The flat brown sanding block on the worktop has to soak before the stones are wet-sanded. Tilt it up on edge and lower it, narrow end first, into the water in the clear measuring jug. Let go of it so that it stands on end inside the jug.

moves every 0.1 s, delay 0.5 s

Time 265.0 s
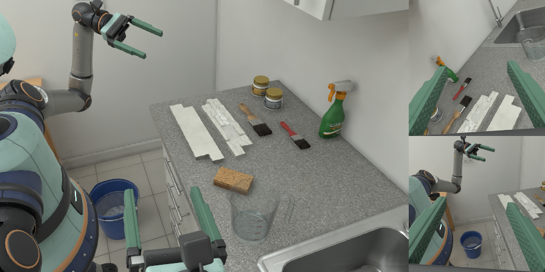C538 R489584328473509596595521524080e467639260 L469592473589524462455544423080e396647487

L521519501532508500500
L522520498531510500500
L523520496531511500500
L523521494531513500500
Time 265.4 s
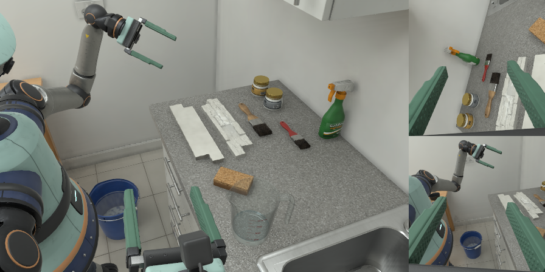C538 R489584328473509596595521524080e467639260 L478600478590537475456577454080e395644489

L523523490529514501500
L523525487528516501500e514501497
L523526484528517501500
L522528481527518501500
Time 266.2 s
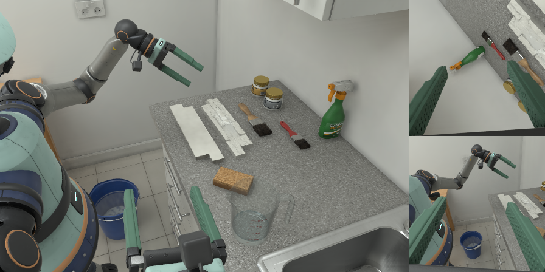C538 R489584328473509596595521524080e467639260 L498618474583554487457577547080e401640490

L513540466522524500500e511512490
L510542463521525499500
L506543461519526499500
L502543459517526499500
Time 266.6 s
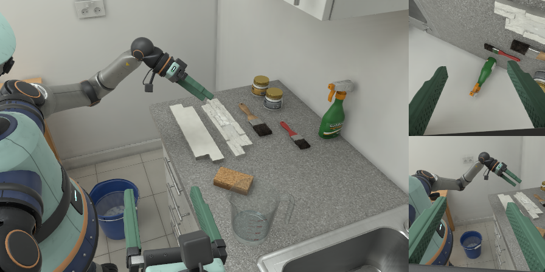C538 R489584328473509596595521524080e467639260 L507632464578561486476550583080e406641488

L498537463514523499500
L497528471510518499500e502502498
L497517482506511500500e501494503
L499507493502505500500e500493504
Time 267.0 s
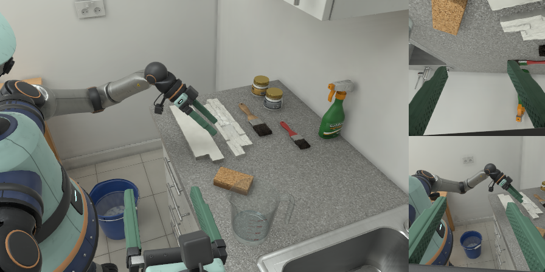C538 R489584328473509596595521524080e467639260 L513650449572566480509520598080e411645484

hold
L500500501
hold
hold
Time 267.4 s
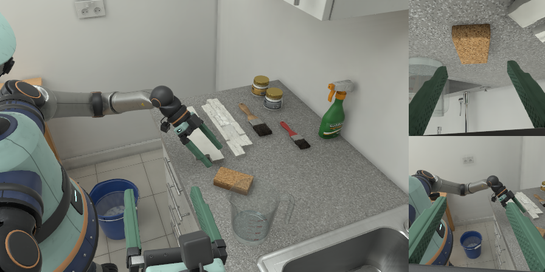C538 R489584328473509596595521524080e467639260 L512665435565571472539501592080e413648481

L504508499
L508517496e504501498
L510526494e505500498
L511529495e505501497
L508528495e504502497
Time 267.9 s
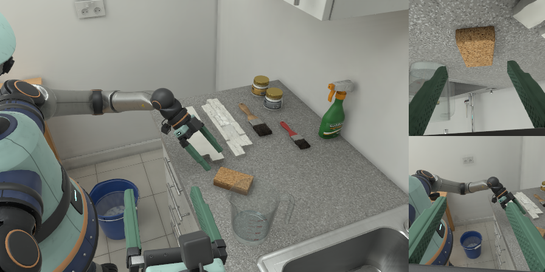C538 R489584328473509596595521524080e467639261 L512665434564571471541500591080e413646482

L505522497e502502498
L502512499
hold
hold
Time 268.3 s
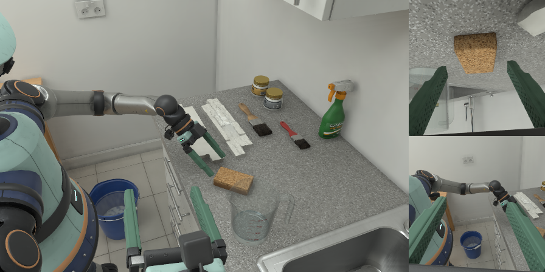C538 R489584328473509596595521524080e467639260 L515672433564571471541500591080e415647482

L500500500
L500500500500500500460
L500500500500500500460
L500500500500500500460
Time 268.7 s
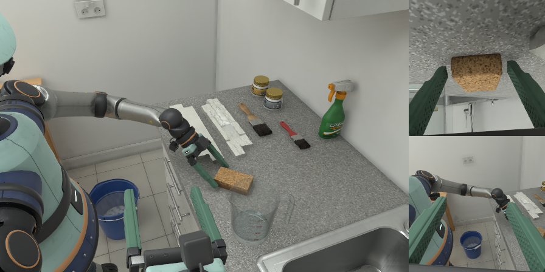C538 R489584328473509596595521524080e467639260 L518681431564571471541500591080e416648481

L500500500500500500460
L500500500500500500490
L500500500500500500490
L500498500500500500490
L500488500
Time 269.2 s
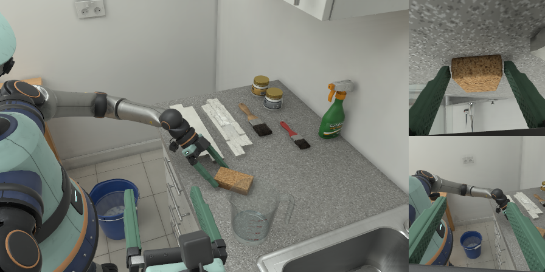C538 R489584328473509596595521524080e467639260 L518681431564571471541500591068e416648481

L501474500
L501458499
L501445498
L502439497
L503439495498499501500
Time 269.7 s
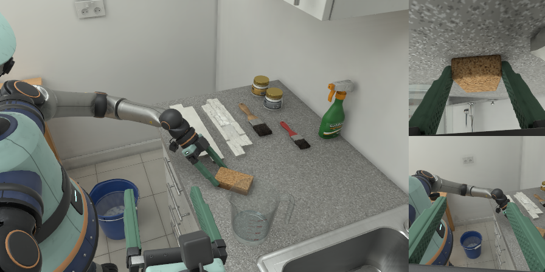C538 R489584328473509596595521524080e467639260 L518681431564571471541500591061e416648481

L503444493491492505500
L503452492484485510500
L504461491480482512500
L504469491479481513500
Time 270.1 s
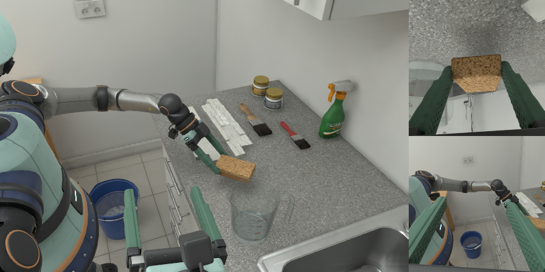C538 R489584328473509596595521524080e467639260 L518664431565571471541500591061e419641483

L503474490479480514500
L504475489479479514500e518491487
L505478488480479514500e517492486
L505480488480479515500e516492486
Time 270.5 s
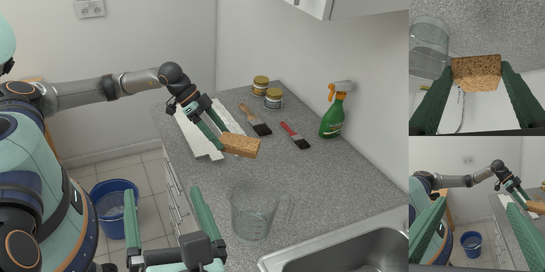C538 R489584328473509596595521524080e467639260 L519640428563572469530515594061e428631481

L505482487481479515500e516489486
L505484485481479515500
L506486483482479516500
L506488482482479516500
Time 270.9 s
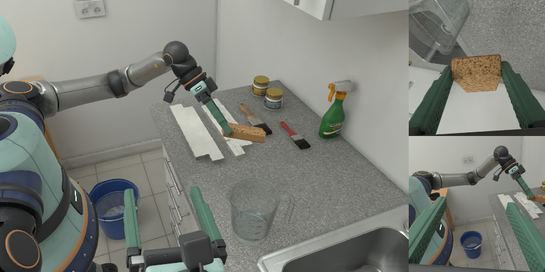C538 R489584328473509596595521524080e467639260 L520628424558573464496547588061e436626476

L507489481483478516500
L508491480483478517500
L508494478484478517500
L509496476484478518500
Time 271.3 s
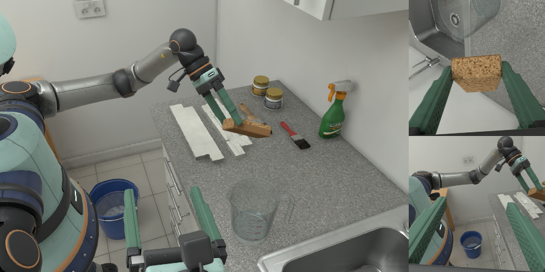C538 R489584328473509596595521524080e467639260 L522621419554575460463563568061e443621470

L509497475485478518500
L510499474486477518500
L510501473486477518500
L511503471486477518500
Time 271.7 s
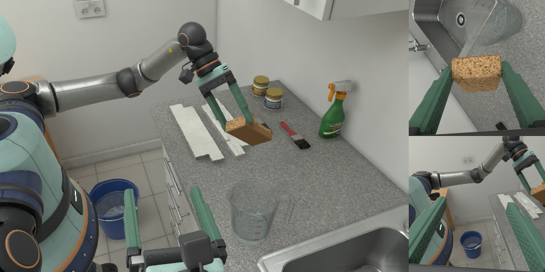C538 R489584328473509596595521524080e467639260 L525615410548576456427562529061e449617463

L512504470487478518500e510494470
L512505470489479517500e509492468
L509506474491482514500e507493474
L507505481494487510500e503495482
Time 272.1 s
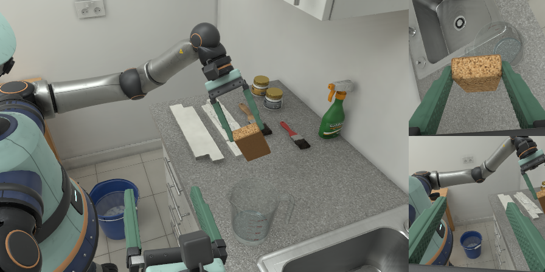C538 R489584328473509596595521524080e467639260 L529614399542578454410542488061e455612453

L504502491497493505500e502496490
Le501500495
L500501500
hold
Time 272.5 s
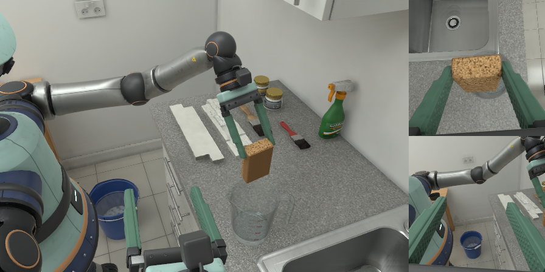C538 R489584328473509596595521524080e467639260 L534616388537579451411515457061e459609440

L500502500
L500509500
L501519500500500501500
L503532500501500502500
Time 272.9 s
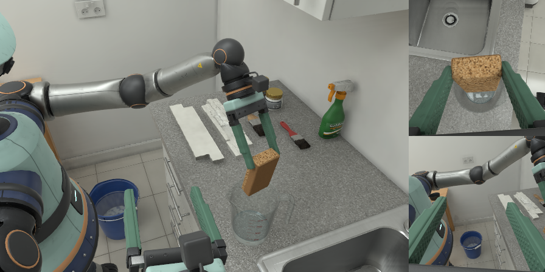C538 R489584328473509596595521524080e467639260 L536617381535580451418500442061e460608435

L504541499502500502500
L503546499502500501500
L500547500502500501500
L499542500502500501500
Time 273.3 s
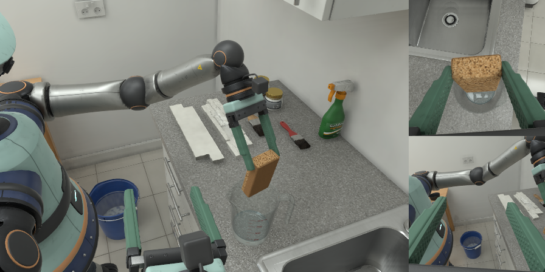C538 R489584328473509596595521524080e467639260 L536619381535580451418501443061e460609435

L499537500
L499530500501500501500
L499524500501500501500
L500519500
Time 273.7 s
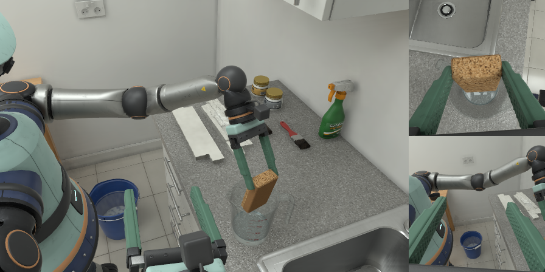C538 R489584328473509596595521524080e467639260 L538636381533582453418500443061e459618435

L500515500
L500508500
hold
hold
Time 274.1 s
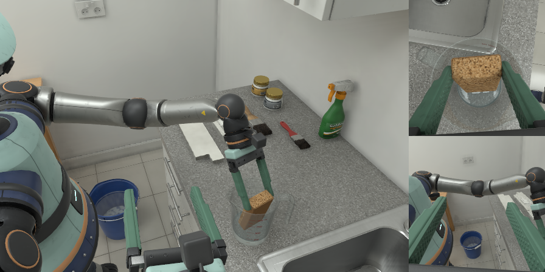C538 R489584328473509596595521524080e467639260 L537652381532583455418500443061e457627436

L499500500501500501514
L500500500500500501506
L500500500500500500500
hold
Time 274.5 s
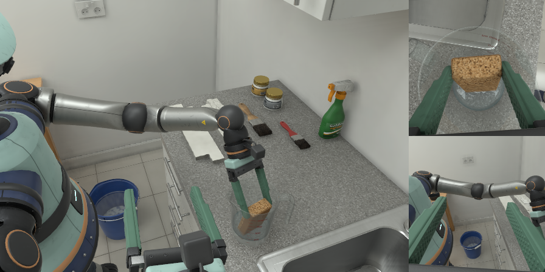C538 R489584328473509596595521524080e467639260 L538658381531584455418500443061e457630436

L500498501
L498489504
L496477507
L492468512
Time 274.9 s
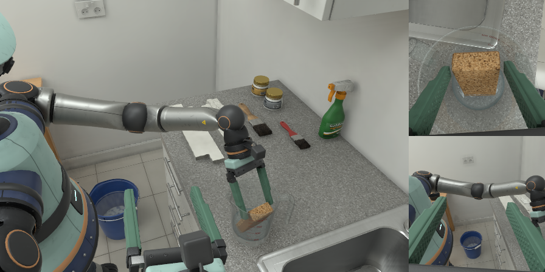C538 R489584328473509596595521524080e467639260 L537658381531584456418500443070e457629436

L489463516
L486462521e498489517
L483462526500500500513e496491520
L479468530e493495524
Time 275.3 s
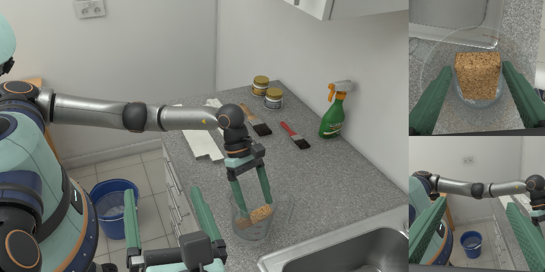C538 R489584328473509596595521524080e467639260 L537658381531584456418500443067e457629437

L478473532
L481482527
L486489520
L493496511
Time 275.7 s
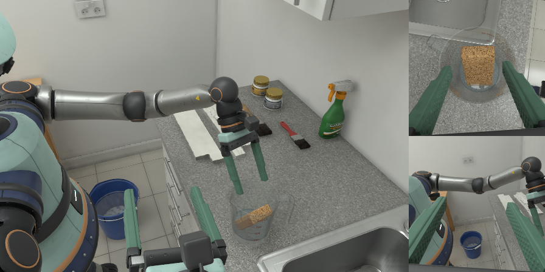C538 R489584328473509596595521524080e467639260 L532641388531584456418500442067e457624443

hold
hold
L500500499
hold
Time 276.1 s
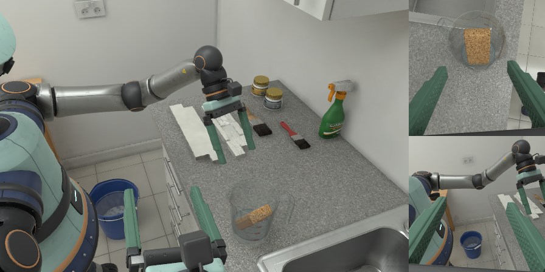C538 R489584328473509596595521524080e467639260 L524629401532584456418501442080e453622454

hold
L500500500
hold
hold
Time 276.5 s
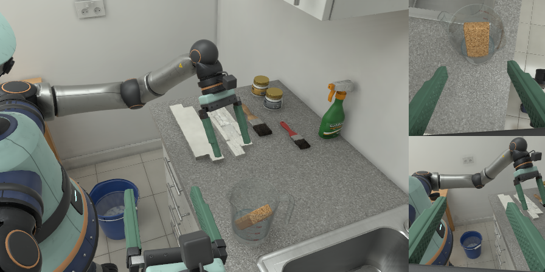C538 R489584328473509596595521524080e467639260 L522628404531584456418500442080e452622456

hold
hold
hold
hold
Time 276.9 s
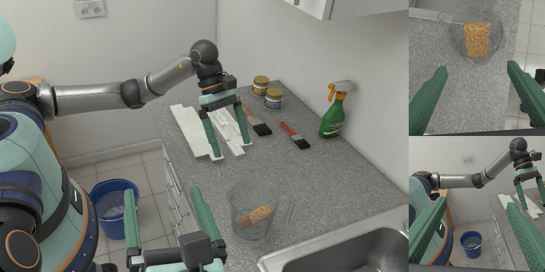C538 R489584328473509596595521524080e467639260 L522628403531584456418500442080e452622456

hold
hold
hold
hold
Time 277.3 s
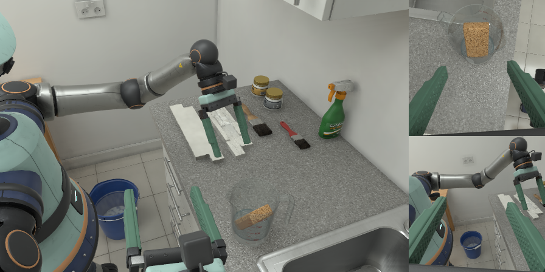C538 R489584328473509596595521524080e467639260 L522628403531584456418500442080e452622456

hold
hold
hold
hold
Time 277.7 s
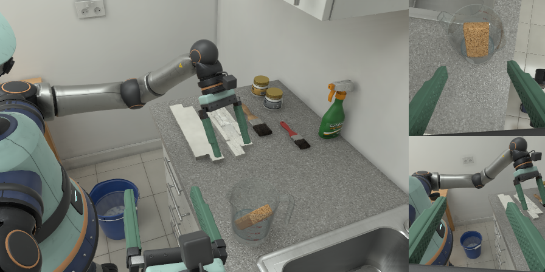C538 R489584328473509596595521524080e467639260 L522628404531584456418500442080e452622456

done
